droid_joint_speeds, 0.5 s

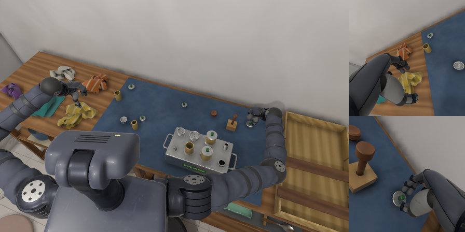R joints 44 66 -44 56 91 -49 -28, 574 -602 49, 0 0 -100, 100 8 0, 23, tips 15 28 124, 24 66 125, 6 66 125, -10 40 66, -21 39 59. L joints 88 63 -74 112 67 -80 48, 552 278 270, 0 1 -100, -100 1 0, 59, tips 15 -9 124, 24 -84 125, 6 -84 125, -10 -40 66, -21 -39 59. Torso joints 706. Base. Camera -105 -173 1029, 59 1 -81, 0 -100 -1

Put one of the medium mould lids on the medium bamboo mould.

[-0.02, -0.04, 0.00, -0.05, 0.01, 0.03, -0.04, 0.91, 0.000, 0.013, 0.000, 0.000, -0.018, 0.000, 0.000, -0.018, 0.000, -0.002, 0.000, 0.001, 0.000, 0.000, 0.000, 0.00, 0.00, 0.00, 0.00, 0.00, 0.00, 0.00, 0.38, 0.000, 0.000, 0.000, 0.000, 0.000, 0.000, 0.000, 0.000, 0.000, 0.000, 0.000, 0.000, 0.000, 0.000, 0.000, 0.000, 0.000, 0.000, 0.000]
